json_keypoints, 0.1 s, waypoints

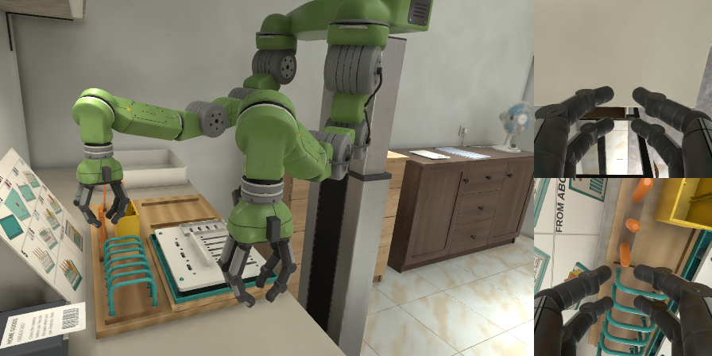R 630 24 920, 0 0 -100, -97 -26 0, 21, tips 18 -18 147, 18 18 146, -18 19 147, -18 -18 147. L 437 462 955, 0 0 -100, -100 1 0, 18, tips 18 16 146, 18 -17 147, -18 -17 147, -18 17 147. Base. Camera 653 882 1274, -45 -85 -28, -89 45 7
{"right": {"points": [630.3, 24.4, 1040.0, 649.8, 29.7, 920.0, 610.6, 19.0, 920.0], "thumb": [18.2, -18.2, 146.7], "index": [18.4, 18.4, 146.2], "middle": [-18.4, 18.6, 146.8], "ring": [-18.4, -18.4, 146.6]}, "left": {"points": [437.2, 462.4, 1075.1, 418.1, 462.3, 955.2, 455.7, 462.0, 955.1], "thumb": [18.5, 16.4, 146.3], "index": [18.4, -17.1, 146.8], "middle": [-18.4, -16.8, 146.8], "ring": [-18.4, 16.7, 146.5]}, "base": [0.0, 0.0, 0.000]}

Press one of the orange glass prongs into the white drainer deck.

{"right": {"points": [629.9, 22.6, 1040.0, 649.4, 27.7, 920.0, 610.3, 17.2, 920.1], "thumb": [18.3, -18.4, 146.4], "index": [18.4, 18.7, 146.3], "middle": [-18.4, 18.9, 146.2], "ring": [-18.4, -18.4, 146.3]}, "left": {"points": [437.0, 461.2, 1075.3, 417.9, 461.0, 955.3, 455.3, 460.7, 955.2], "thumb": [18.5, 16.3, 146.3], "index": [18.4, -16.7, 145.8], "middle": [-18.4, -16.4, 145.9], "ring": [-18.4, 16.4, 146.5]}, "base": [0.4, 0.9, 0.000]}
